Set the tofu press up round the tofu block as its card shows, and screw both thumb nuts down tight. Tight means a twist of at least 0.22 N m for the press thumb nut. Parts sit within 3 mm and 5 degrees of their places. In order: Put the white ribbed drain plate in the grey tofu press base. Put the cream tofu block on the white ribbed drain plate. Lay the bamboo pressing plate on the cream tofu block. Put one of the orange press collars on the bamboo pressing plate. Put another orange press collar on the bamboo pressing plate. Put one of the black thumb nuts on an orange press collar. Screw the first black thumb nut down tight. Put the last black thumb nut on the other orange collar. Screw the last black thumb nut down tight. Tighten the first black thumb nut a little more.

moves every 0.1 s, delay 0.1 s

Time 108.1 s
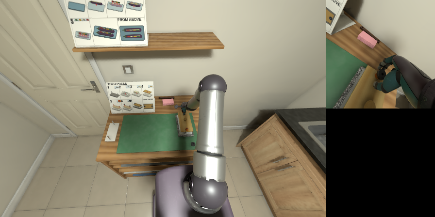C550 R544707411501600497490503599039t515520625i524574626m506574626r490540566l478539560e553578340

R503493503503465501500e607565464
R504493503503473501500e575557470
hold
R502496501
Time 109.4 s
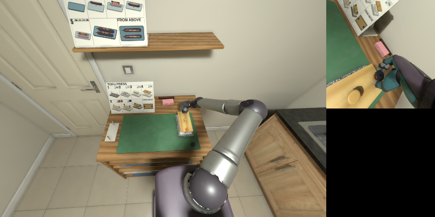C550 R545705412500600500446500584027t515525625i524567626m506568626r490540566l478539560e593599328

R499500498500508500500t502521494m499490496r500500497
R499500498500519500500r500500497l501501497
R498500498499529500500r500500497
R499500498499533500500r500500497l500500498
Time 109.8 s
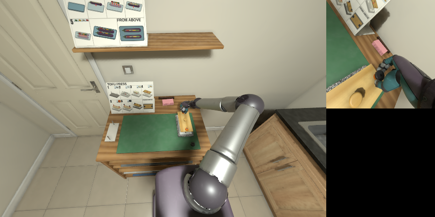C550 R544706412500600500457500590026t514527624i524567626m505568625r490540562l479540556e587593331

R499500498500536500500m500489497r500500497l500500498
R500499499500539499500
R501499499500541499500t504520494i499489497r500501498l500501498
R501499499500544498500
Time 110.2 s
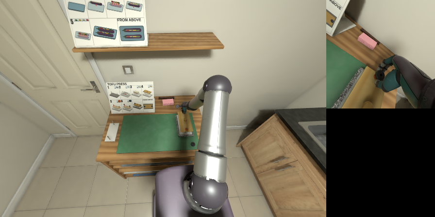C550 R545706412499600499499501600025t514527624i524567626m505568625r490540558l479540553e552578340

R501499498500548498500
R501499498500553498500i498489497r499501499l500501499
R501499498500559499500e385558479
R500498499500564499500
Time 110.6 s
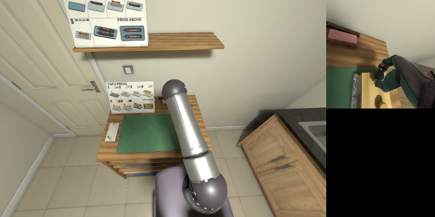C550 R546705412499600499555501584025t516527624i524567626m506567625r490541557l478542552e512582340

R499498499500567499500m500490496r500501499l500500499
R499498499500567499500
R499499499500567499500
R500499499500567499500
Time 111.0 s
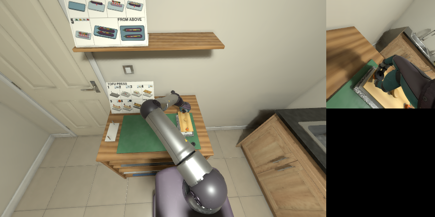C550 R546705412499600500598501519025t516526624i524567626m506567625r490542556l478542551e487605334

R500499498499566500500
R500499498499562500500
R500498498499545501500
R501498498499525501500
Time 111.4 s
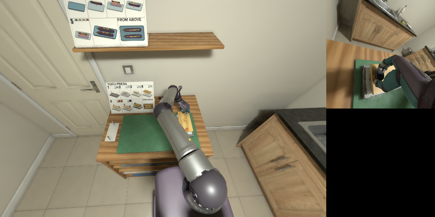C550 R545705412501600501583500445025t516527624i524567626m506567625r490542556l478542551e500620343

hold
hold
R500498498
Rt500517495i498490497m500492497r500501500
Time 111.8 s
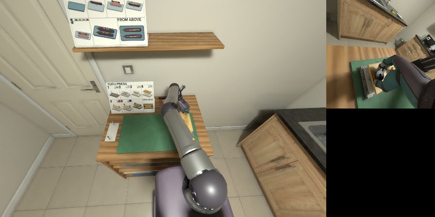C550 R545705412500600500575500434025t516527624i524567626m506567625r490542556l478542551e509623346

Rt500507499i499496499m500496499
Rt500499500i500501500m500501500r500499500
R500498498t500497500i500503500m500503500r500499500
R500498498t500496500i500504500m500504500
Rt499491500i499510500m500509500r500499503l500499503
Rt499493500m500507500r500499504
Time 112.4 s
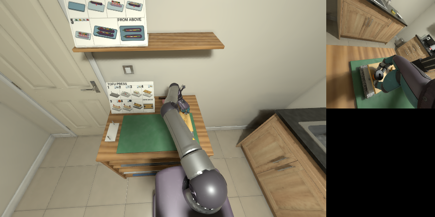C550 R545705412500600500575500434034t516522625i524572626m506571626r490542556l478542551e509623346

Ri500504500r500497504l501498506
Rr500499506l501500503
Rl500500503
Rl500500502
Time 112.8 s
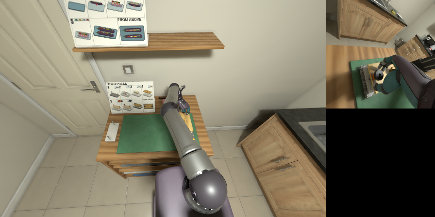C550 R545705412500600500575500434046t515517624i524578626m506577626r490540563l478540556e509623346

R501492498r500500502
R502483496500499500500l500500501
R503475488500493500500r500500501l500500501
R506474477500486500500
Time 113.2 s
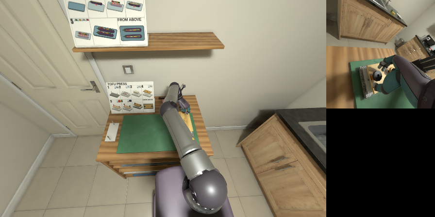C550 R545702412500600500576500435046t515516624i524578626m506577626r490540566l478540558e508621346

R507476468501478500500
R509486459500470500500l501499501
R511495454500463499500
R512502452500458499500e455467460
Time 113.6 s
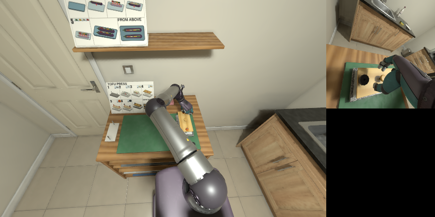C550 R548695401499600500591501458046t515516624i524578626m506577626r490540566l479539559e492607338

R511504453500455499500e467466464
R511505455500454499500
R510505456500453499500
R511506458500453499500
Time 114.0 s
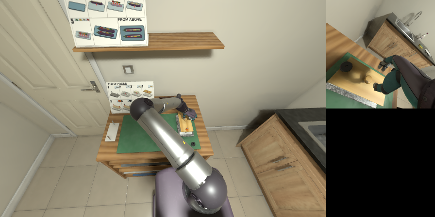C550 R551696386499600500599501510046t515516624i524578626m506577626r490540566l479539560e480594326

R511506458500454499500
R511505459500454499500
R509505460501454500500e564459518
R508505460501453501500e567472522
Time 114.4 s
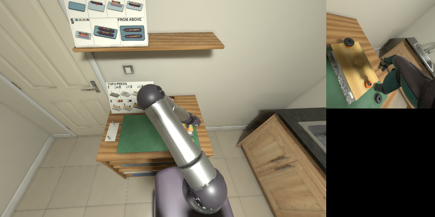C550 R555699371501600499578500562046t515516624i524578626m506577626r490540566l479539560e490576325

R508506459501453501500e564488524
R508511458500454501500e558506528
R508517459500455501500e552524532
R507526463500458502500e544541536
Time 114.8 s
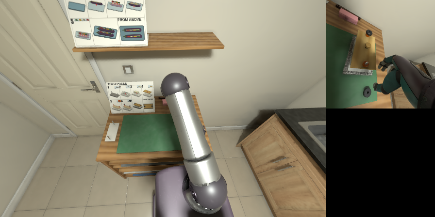C550 R558701357502600500533500594046t515516624i524578626m506577626r490540566l479539560e511570333

R507533470500463502500
R505535480500470502500
R504532489500478501500
R503525494500487501500
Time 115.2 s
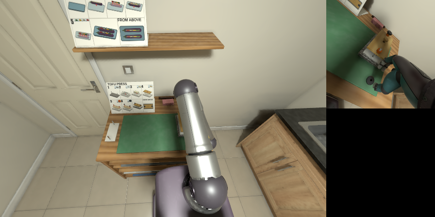C550 R559712348500600500490500600046t515516624i524578626m506577626r490540566l479539560e524586344

R502519497500494500500
R501513498
R500508499
R500504500
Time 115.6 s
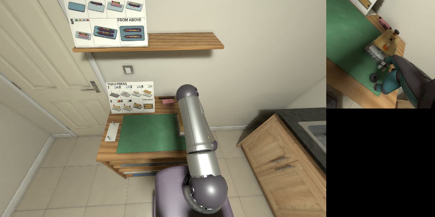C550 R559719347500600500482500598046t515516624i524578626m506577626r490540566l479539560e527595348

R501501500
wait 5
R501500499
hold
hold
R501506499
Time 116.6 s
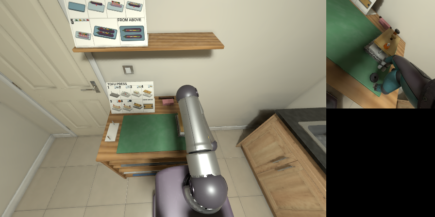C550 R560720347500600500482500598046t515516624i524578626m506577626r490540566l479539560e527596348

R501512498
R501518498
R501518499
R501515499
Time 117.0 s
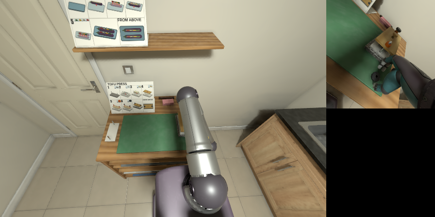C550 R560723347500600500482500598046t515516624i524578626m506577626r490540566l479539560e528600349

R500510499
hold
R500502499
Re497502500
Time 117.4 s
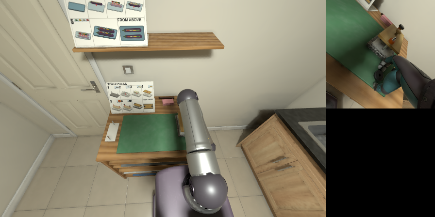C550 R560728347500600500482500598046t515516624i524578626m506577626r490540566l479539560e529604350

hold
hold
Rt500506500i499493500m500494500
Rt500502500i499498500m500499500
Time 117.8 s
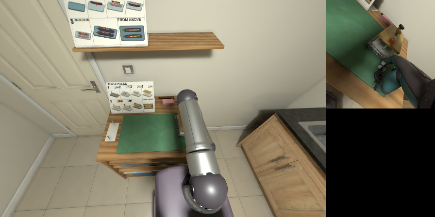C550 R560728347500600500482500598046t515516624i524578626m506577626r490540566l479539560e529604350

Rt500507499i499496499m500496499r500501499l500500499
Rt500504500i500493500m500494500r500501500l500501500
Rt500504500i501494500m500495500l500500501
Rt500503500i500495500m500495500r500500501l500500501
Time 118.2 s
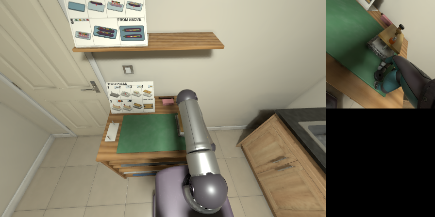C550 R560728347500600500482500598034t515523624i523571625m506572625r490540565l479539559e528604350

Rt500504500i500498500m500496500
Rt500504499i500496499m500498499r500500499l500500499
Rt501509498i499494498m500497498r500500497l500500497
Rt501514497i499492498m500495498l501500497
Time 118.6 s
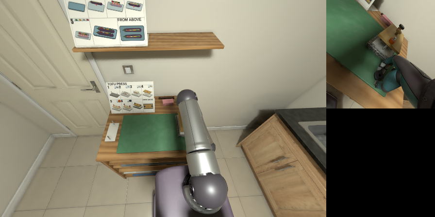C550 R560728347500600500482500598029t515524625i524568626m506567625r490541566l479539560e528604350

R501498499r500500497
R500489499t501514497i499491498m500494499r500500497l501501497
R500478499500498500500m500494498
R499467501500488500500r500500497l500500498
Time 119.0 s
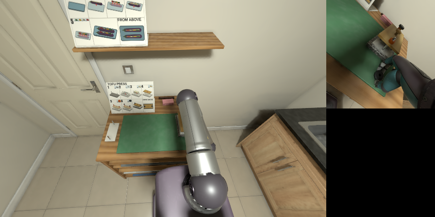C550 R560727347500600500482500598027t515525624i524567626m506567625r490540562l479540556e528603350

R498462503500474501500r500500497l500500498e496471493
R498464505500458501500e496479494
R497470506500445501500r500501497l500501498e494490497
R497476507500438500500e494499498
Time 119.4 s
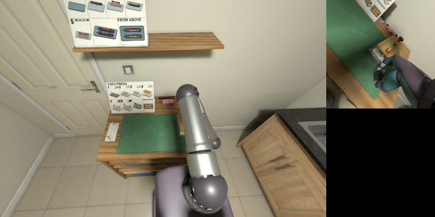C550 R559715348500600500458500591026t515525624i524567625m506566625r491540559l479540553e527594348

R497480507500435500500e489504500
R496482508500434500500t502513497i499492498r499501499l500501499e485508500
R495484509500434500500
R494486510500434500500
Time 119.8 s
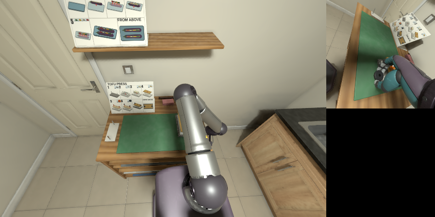C550 R558707351500600501407500536026t515525624i524567625m506566625r490541557l478541552e523594347

R494488511499435500500
R494489512499435500500
R493490514499435500500e468514494
R492492515500435500500
